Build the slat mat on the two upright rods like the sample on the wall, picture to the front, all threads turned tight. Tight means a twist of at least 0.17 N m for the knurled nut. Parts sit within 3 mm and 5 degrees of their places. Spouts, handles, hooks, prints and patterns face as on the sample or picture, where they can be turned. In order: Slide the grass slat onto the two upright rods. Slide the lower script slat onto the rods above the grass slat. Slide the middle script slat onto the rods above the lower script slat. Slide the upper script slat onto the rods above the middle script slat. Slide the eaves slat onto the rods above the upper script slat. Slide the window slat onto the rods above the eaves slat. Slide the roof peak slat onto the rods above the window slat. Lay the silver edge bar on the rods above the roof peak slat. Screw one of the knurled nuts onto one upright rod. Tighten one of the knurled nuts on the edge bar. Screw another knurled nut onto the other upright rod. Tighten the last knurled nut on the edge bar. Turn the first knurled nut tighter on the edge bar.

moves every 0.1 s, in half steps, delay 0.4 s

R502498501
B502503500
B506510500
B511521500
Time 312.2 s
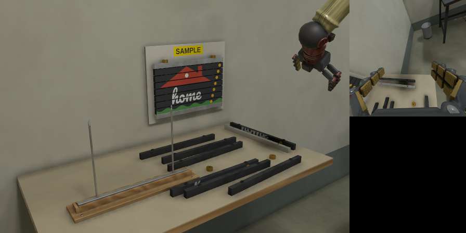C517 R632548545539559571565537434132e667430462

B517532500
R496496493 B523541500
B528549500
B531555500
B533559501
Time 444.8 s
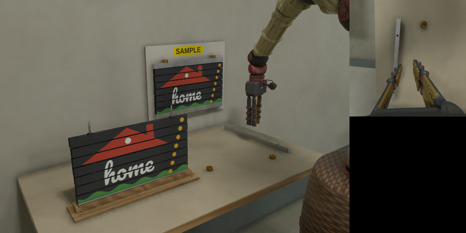C517 R588603586500600499425499434033e604471501

R509502504
hold
hold
hold
hold
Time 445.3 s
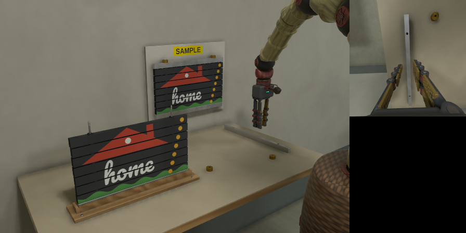C517 R597609594500600499417499445033e609479508

hold
R499494496
R496494495
hold
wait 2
Re498500509
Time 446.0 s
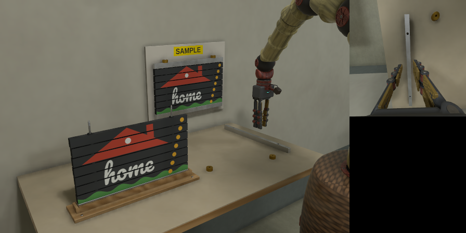C517 R597609594500600500417500445033e609479508

hold
hold
R501496496
hold
R499498498
R495502505
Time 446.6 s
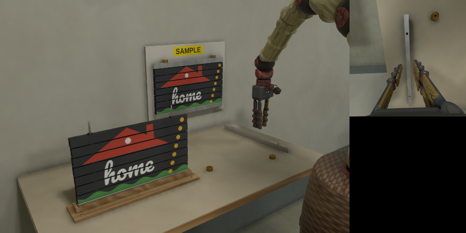C517 R597609594500600500417500445033e609478508

R487508514
R477520527
R471530537
R476544532
R483550521
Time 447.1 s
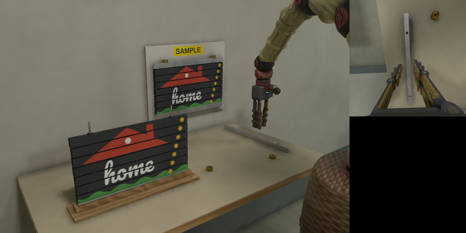C517 R596610595500600500417500445033e608480510

R491546507
R498536501
R501524496
R501514496
hold
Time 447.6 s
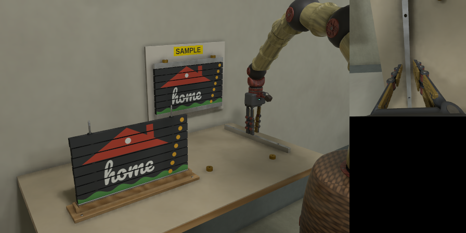C517 R590621602500600499417500445033e605493516

hold
hold
R501496498500500500467
hold
hold
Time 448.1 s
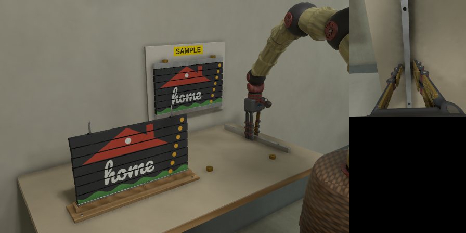C517 R590625602500600500417500445033e605495517

R499496498
hold
hold
hold
hold
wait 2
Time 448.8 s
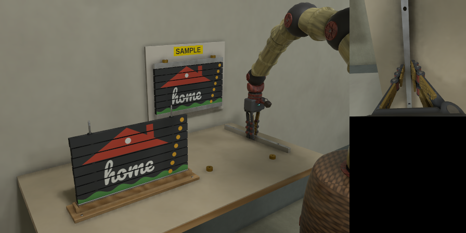C517 R590626602500600500417500445016e605495517

R501486498
R501472498
R499452498
R498440494
R487438483500496500500
R474444466500492500500
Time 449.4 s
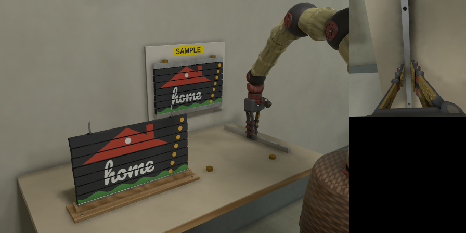C517 R590625602500600500417500445016e605494517

R454444449500488500500
R442438435500486500500
R434432427500484500500
R433432424498482501500
R432436422498480499500
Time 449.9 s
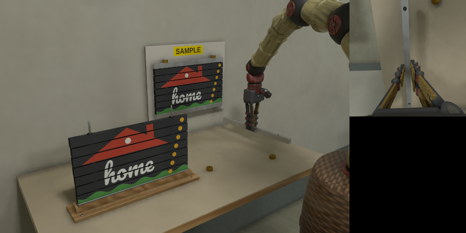C517 R587612598500600500419500442016e603482510

R430436422498480501500
R428438423498480501500
R428438421498480501500
R429438420498480501500
R429438420498480501500
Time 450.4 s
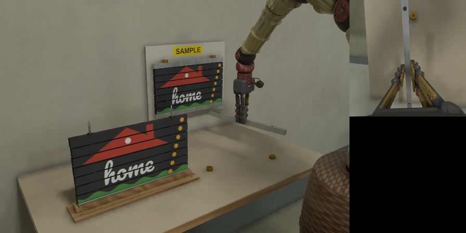C517 R570597580500600501429501430016e596466495

R430438422498478501500
R428438421500478500500
R426438421500478500500
R428440421498476501500
R428440423498472501500
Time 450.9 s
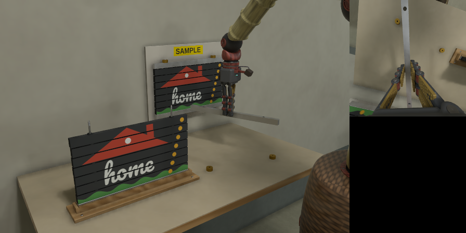C517 R551582560500600500443500418016e590454479

R426440423498470501500
R424440424498468501500
R424440424498466501500
R425440426498464501500
R423438426500462500500
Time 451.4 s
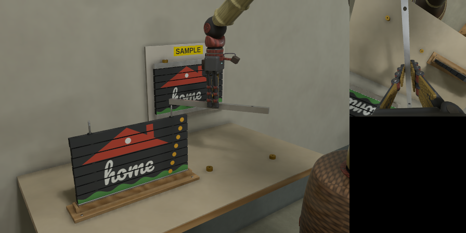C517 R533568541500600501462501407016e586446465

R423442426501460502500
R422444424499460502500
R425454419498460501500
R425462417498460501500
R423474414498458501500
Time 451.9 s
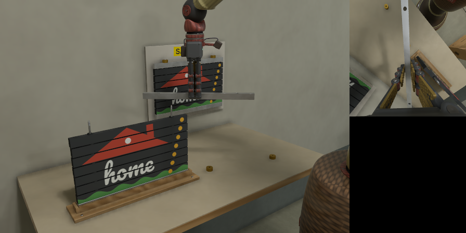C517 R513553522501600501493501400016e582442454

R427484413498460501500
R430492416499462502500
R438494420499466502500
R450494433499470502500
R462494448500478500500
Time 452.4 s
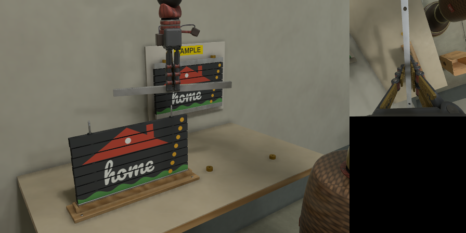C517 R493544501501600500529500404016e576442446

R476494467500486500500
R484492482499492502500
R493494491499496502500
R501494498
hold
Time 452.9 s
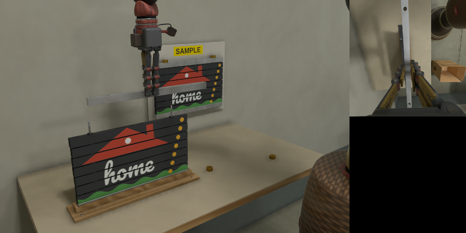C517 R478544483501600501553500415016e569443441

hold
hold
hold
R505496503
R505496505
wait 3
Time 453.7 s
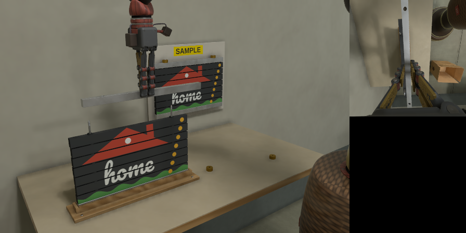C517 R477544482500600500555500417016e569443441

hold
hold
R504496501
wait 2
R493498498501500502500
R480504497
R468512497503500503500
R462520496504500505500
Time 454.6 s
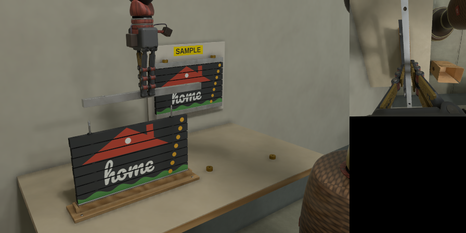C517 R477544482500600500555500417016e569443441

R463522496504500507500
R472524496
R483522499501500504500
R492520500501500504500
R500518500
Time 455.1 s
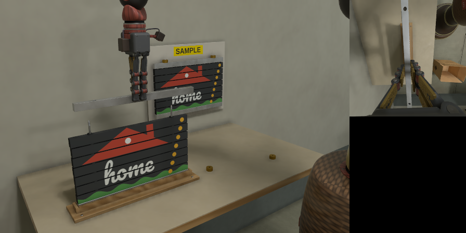C517 R468548481497600502555504417016e564447441

R502516499
R504516499
R504518499
R504516499
R504514499
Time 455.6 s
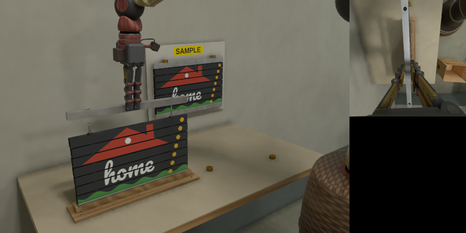C517 R465554481495600503555505417016e562449442

R506514498
R504512499
R504506501
hold
hold
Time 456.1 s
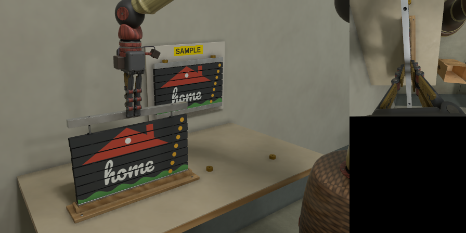C517 R466560481495600503555505417016e560450442

hold
hold
R502502499499500496500
R501508502496500493500
R499514502496500493500
R499514504496500495517
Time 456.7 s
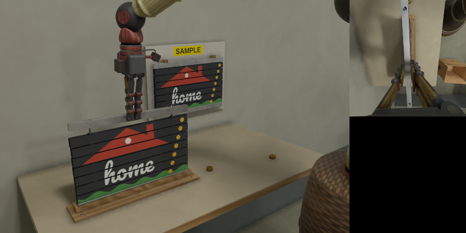C517 R466561481495600503555505417016e560451442

Re476510511
hold
R504494499500500500500
hold
hold
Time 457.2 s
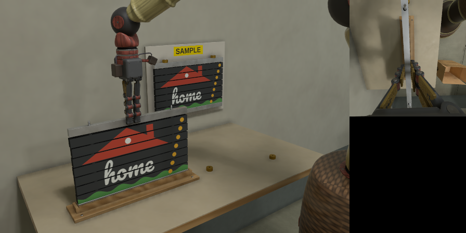C517 R465565481500600500555500417016e555454444

hold
hold
R504496501
hold
hold
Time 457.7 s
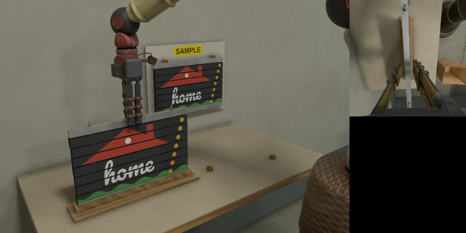C517 R465565481500600500555500417033e555454445

hold
R504486499
R504474499
R504456501
R507450504
R523452516500498500500
R546460529500496500507
R569466545500496500500
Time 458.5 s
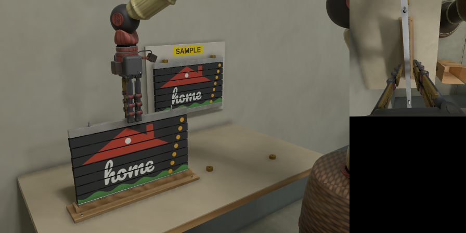C517 R465561481500600500555500417033e557452444

R587470556500494500500
R597476562500492500500
R599482563500492500500
R600488561499490498500
R600494561499490498500
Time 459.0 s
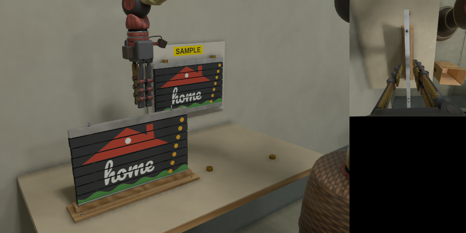C517 R478551490500600500558501418034e567446445

R602504560501488498500
R602512560501488498500
R603522556501486498500
R600530553500484500500
R599542547500482500500
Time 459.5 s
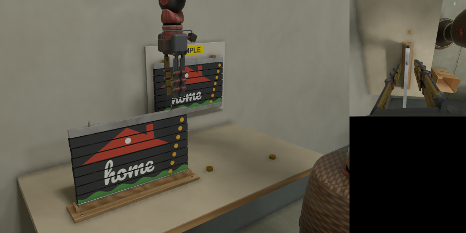C517 R503549505499600500565500424040e582439448

R596550545502482499500
R593560540501482498500
R590566537501482498500
R586570532501480498500
R585574530502480499500
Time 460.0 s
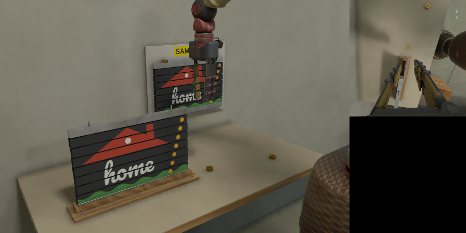C517 R528559518499600499575500434040e591438451

R585574528502480499500
R587572529502478499500
R589568529501478498500
R588566531502478499500
R588568533502478499500
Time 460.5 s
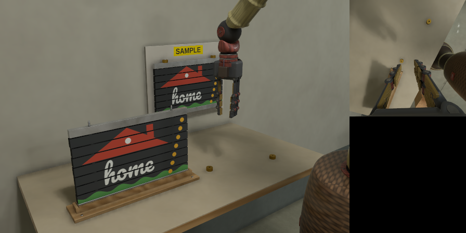C517 R550578527499600499585500448040e595442459

R589568535502478499500
R589566535501480498500
R586564534501480498500
R582560533501480498500
R578552532502482499500
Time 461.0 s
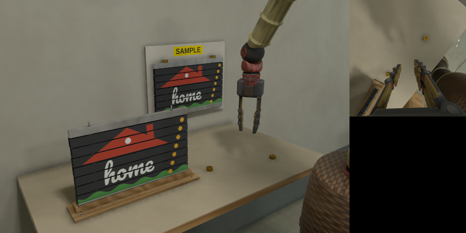C517 R572596535499600499594501466040e600448471

R566540527502486499500
R552530521502490499500
R533516515503492497500
R521508509
R509500504502498499500
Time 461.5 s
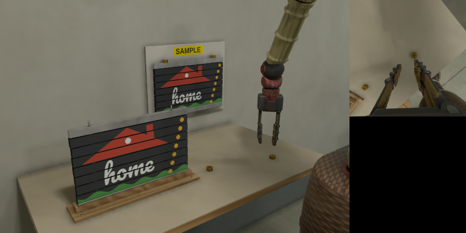C517 R593611544499600499598501481040e607457484

hold
R502496499
hold
hold
hold
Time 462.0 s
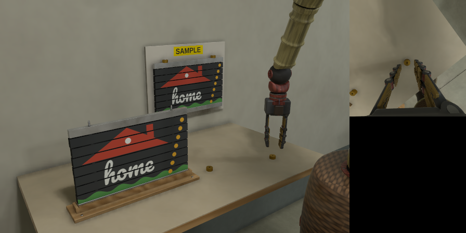C517 R598614546499600500599501485040e609459486

R499496496
R496496495
hold
R499496496
hold
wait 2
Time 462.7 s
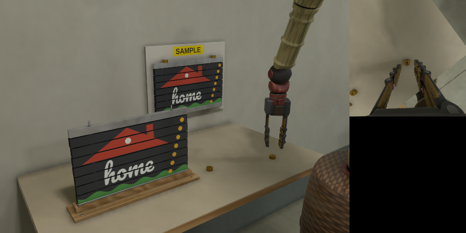C517 R598614546500600500599500485040e609459486

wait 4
R499504498
R499516498
R499532496
R499542498
R499542498
R499534498
R501522496
R499512498
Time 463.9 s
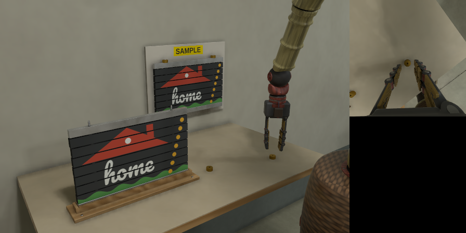C517 R598619546500600500599500485040e608463490

hold
hold
R501496498
hold
hold
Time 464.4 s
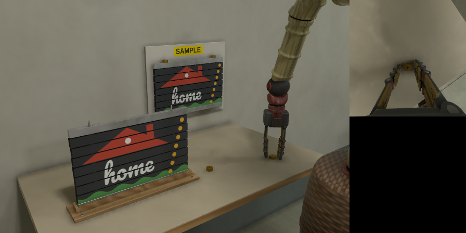C517 R597626546500600500599500485040e608467493

hold
R499498498500500500460
hold
hold
hold
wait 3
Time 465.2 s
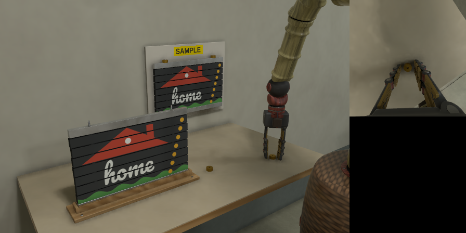C517 R597626546500600500599500485040e608467493

hold
hold
hold
hold
hold
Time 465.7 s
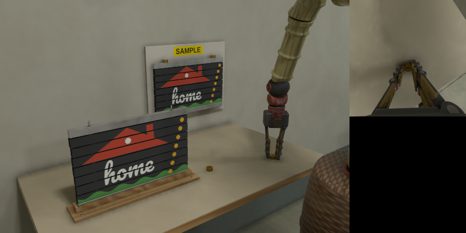C517 R597626546500600500599500485023e608467493

R501486498
R501474498
R499456498
R496446495
R482440488500496500500
R465440479499492498500
R446432472499488498500
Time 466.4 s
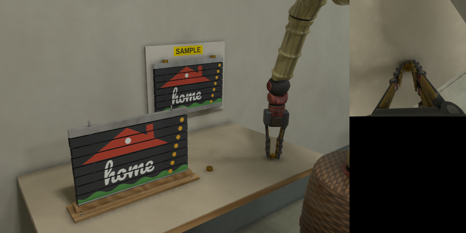C517 R597623546500600500599500485023e608464491

R431422463500488500500
R424418459499486502500
R423420455498484501500
R421422458498484501500
R420424458498484501500
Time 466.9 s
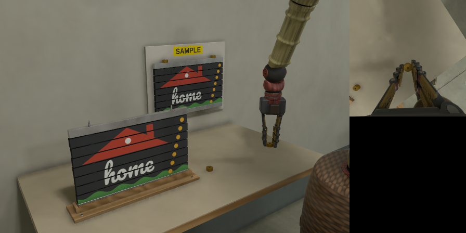C517 R589608542501600501600499491023e604454479

R417424457499484502500
R417424455499482502500
R418424455499480502500
R420424454498476501500
R419422456498474501500
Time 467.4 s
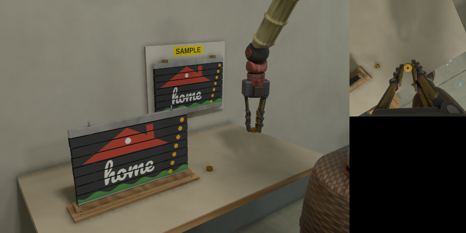C517 R569589532501600501600499505023e599444463

R418422455498474501500
R419424456499474502500
R417428455499472502500
R413432456498472501500
R408438455498472501500
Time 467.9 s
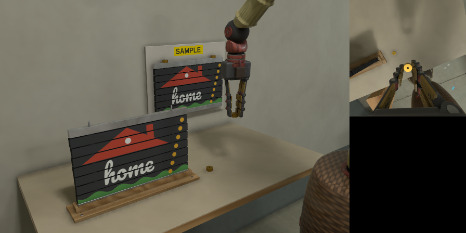C517 R550572522501600500598499522023e597439453

R404448456498472501500
R401458458499472502500
R402470461499472502500
R409480466499474502500
R423486472499480502500
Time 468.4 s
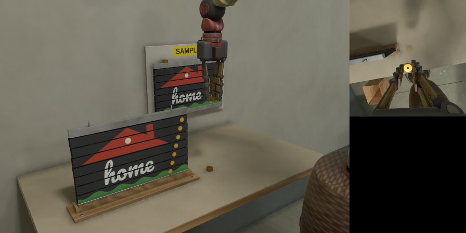C517 R526553509501600500588499547023e592436445

R442490479501486502500
R463492486501490502500
R479492491
R493492496499496502500
R500494500
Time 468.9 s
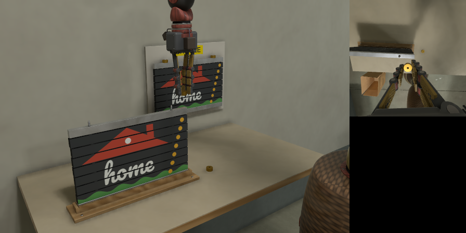C517 R504547501501600500577499564023e583438445

Re486498510
hold
hold
hold
hold
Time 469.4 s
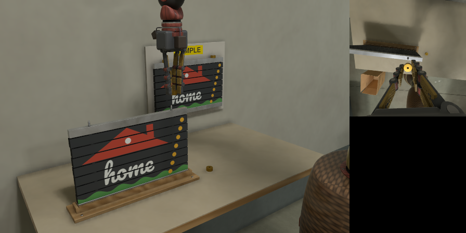C517 R498546499500600500573500568023e580439445

hold
R505498503
R507498502
hold
R504496501
hold
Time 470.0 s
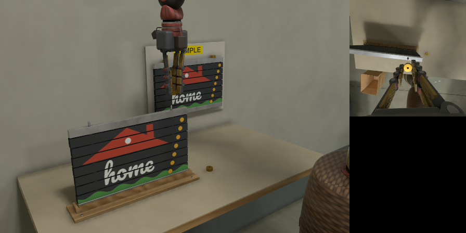C517 R498547499500600500573500568023e580439445

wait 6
R501502502
R499508504
R496518507
R494524510
R494526508
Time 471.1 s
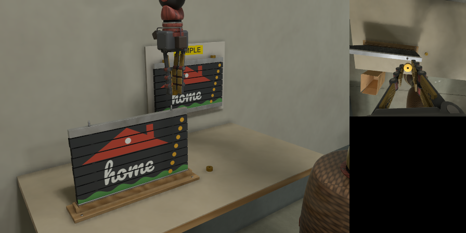C517 R498547500500600500573500568023e580439446

R497524505
R501518502
R504514501
R504512501
R504512501
